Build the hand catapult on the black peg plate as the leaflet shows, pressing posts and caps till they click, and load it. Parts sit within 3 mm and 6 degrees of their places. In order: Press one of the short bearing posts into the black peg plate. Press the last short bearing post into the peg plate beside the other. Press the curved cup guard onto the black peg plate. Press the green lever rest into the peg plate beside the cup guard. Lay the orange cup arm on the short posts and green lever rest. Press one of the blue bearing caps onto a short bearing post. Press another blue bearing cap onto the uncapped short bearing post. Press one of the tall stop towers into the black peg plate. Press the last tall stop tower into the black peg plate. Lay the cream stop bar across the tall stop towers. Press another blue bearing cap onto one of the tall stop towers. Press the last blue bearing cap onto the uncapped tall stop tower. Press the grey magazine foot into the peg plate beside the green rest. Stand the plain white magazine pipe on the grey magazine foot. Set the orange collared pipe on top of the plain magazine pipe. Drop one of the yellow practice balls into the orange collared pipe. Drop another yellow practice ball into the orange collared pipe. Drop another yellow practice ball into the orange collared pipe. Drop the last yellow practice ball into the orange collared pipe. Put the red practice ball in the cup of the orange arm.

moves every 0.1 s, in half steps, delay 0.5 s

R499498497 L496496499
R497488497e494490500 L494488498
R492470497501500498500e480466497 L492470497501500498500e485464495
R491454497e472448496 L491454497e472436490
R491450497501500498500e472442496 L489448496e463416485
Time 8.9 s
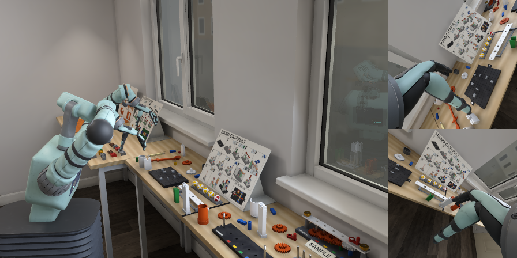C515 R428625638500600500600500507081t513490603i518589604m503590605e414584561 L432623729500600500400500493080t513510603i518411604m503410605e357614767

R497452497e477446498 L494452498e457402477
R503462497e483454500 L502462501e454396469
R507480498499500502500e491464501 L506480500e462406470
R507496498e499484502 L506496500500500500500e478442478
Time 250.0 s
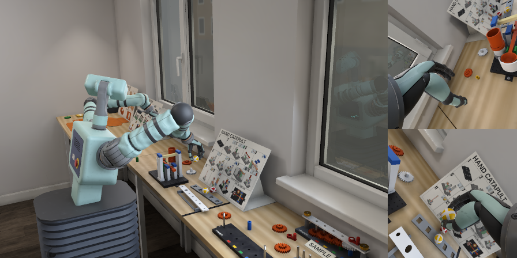C515 R493655692500600500580500560027t513518604i518558605m503558605e483579610 L442646784500600500400500504057t512495605i518426605m503426605e346606783

R445486580503494499500e464498581
R445490580503494499500
R449498573502496501500
R457506563502496501500
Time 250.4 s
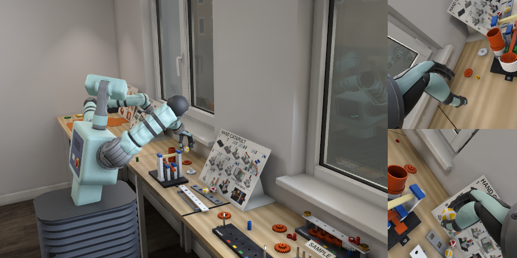C515 R481649711500600499577501563027t513518604i518558605m503558605e478575628 L442646784500600500400500504057t512495605i518426605m503426605e346606783

R466516550
R476524534503498499500
R488530517
R497532503
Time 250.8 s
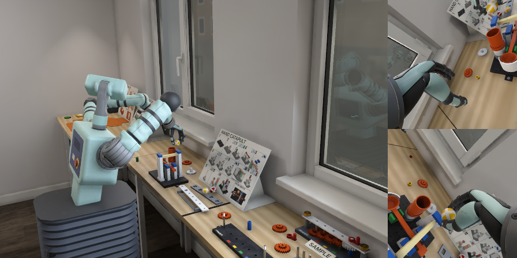C515 R469648729500600499575501566027t513518604i518558605m503558605e469576646 L442646784500600500400500504057t512495605i518426605m503426605e346606783

R499520497
hold
hold
hold
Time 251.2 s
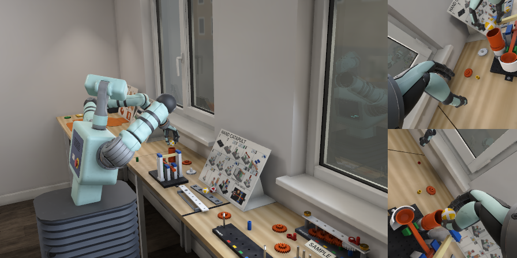C515 R463654738500600500574500567027t513518604i518558605m503558605e465581655 L442646784500600500400500504057t512495605i518426605m503426605e346606783

Rt500505499i500496499m500498499
R501498498t500499500i500499500m500499500
Ri500501500m500501500
R499498497t500499500i500502500m500502500
Rt500499500i500503500m500503500
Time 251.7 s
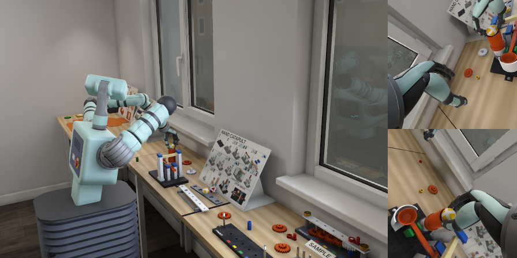C515 R463656738500600500574500567027t513518604i518558605m503558605e466582656 L442646784500600500400500504057t512495605i518426605m503426605e346606783

Rt500498500i500503500m500503500
Rt500493500i500508500m500508500
R500494494t500495500
R505482485500494500500m500506500
R514472473500488500500
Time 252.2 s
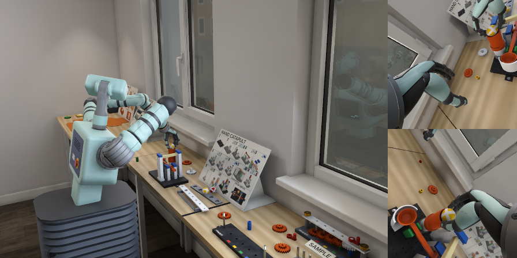C515 R463657738500600500574500567031t513516604i518560606m503559605e466583656 L442646784500600500400500504057t512495605i518426605m503426605e346606783

R530478451500478500500
R543490432500468500500
R548498423500464500500
R548502423499462502500
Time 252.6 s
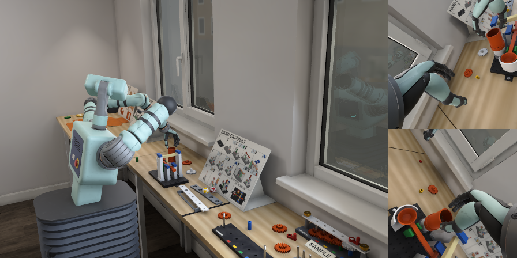C515 R463656737500600500574500568043t512511604i518567606m503567605e467582654 L442646784500600500400500504057t512495605i518426605m503426605e346606783

R548506423497462501500
R546508423498464499500e539530406
R546510423500464500500e531532405
R548514423499462502500e524538411
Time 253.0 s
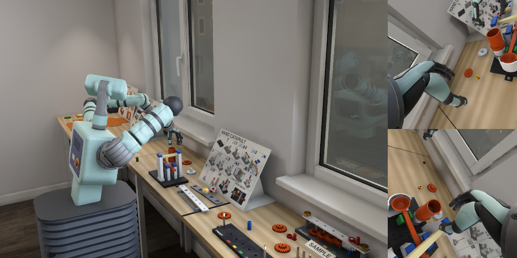C515 R471653726500600501559499581045t512511604i518568606m503568605e479582637 L442646784500600500400500504057t512495605i518426605m503426605e346606783

R548516423499462502500
R548518423500464500500
R548522423498464499500
R548524423498462499500
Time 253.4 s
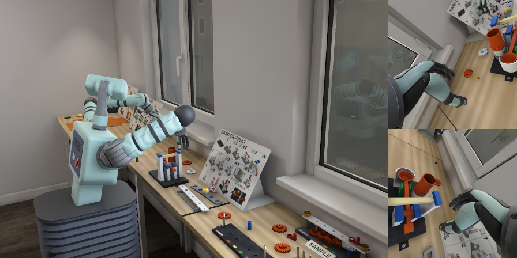C515 R482655709500600500534500594045t512511604i518568606m503568605e488589615 L442646784500600500400500504057t512495605i518426605m503426605e346606783

R547528425500462500500
R545536427499464502500
R539542437497470501500
R530546449498476499500
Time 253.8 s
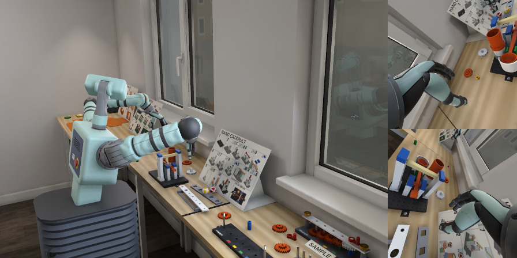C515 R493659693500600501505499600045t512511604i518568606m503568605e491599596 L442646784500600500400500504057t512495605i518426605m503426605e346606783

R518556466501484498500
R508562484501492498500
R502556494e507526511
R501542498
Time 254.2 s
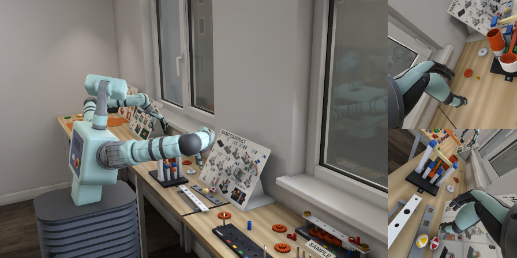C515 R503666677499600500478500598045t512511604i518568606m503568605e491610585 L442645784500600500400500504057t512495605i518426605m503426605e346606783

R499520497
R497504497500500500500
hold
R498496499
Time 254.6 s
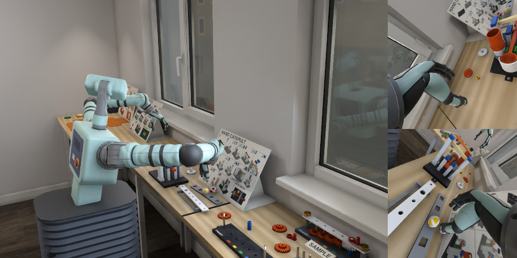C515 R507680671500600501468499595045t512511604i518568606m503568605e492617584 L442645784500600500400500504057t512495605i518426605m503426605e346606783

R498498499
R498510499
R499522497
R499528497
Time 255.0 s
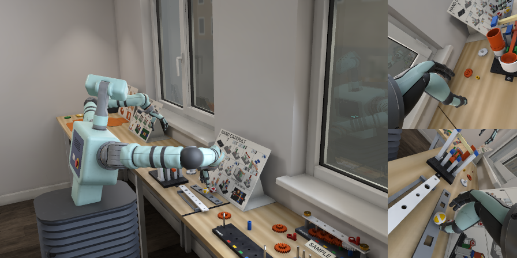C515 R507684671500600500468500595045t512511604i518568606m503568605e492619584 L442645784500600500400500504057t512495605i518426605m503426605e346606783

R498526499
R498520499
R499514497
R499506497
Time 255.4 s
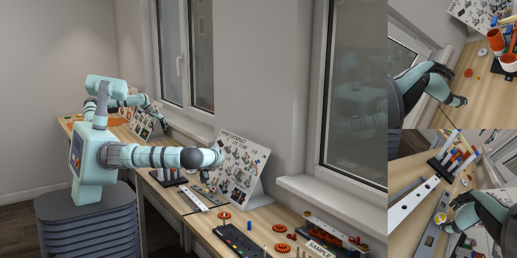C515 R507686671500600500468500595045t512511604i518568606m503568605e492620585 L442646784500600500400500504057t512495605i518426605m503426605e346606783

hold
hold
hold
R498498499
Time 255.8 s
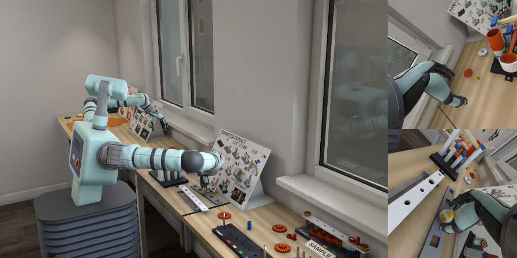C515 R507692671500600500468500595045t512511604i518568606m503568605e492623585 L442646784500600500400500504057t512495605i518426605m503426605e346606783

hold
R498498499
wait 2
Rt500504500i499497500m500497500
R498498499t500506500i499495500m500495500
Rt500506500m500495500
Rt500505500i500495500m500495500
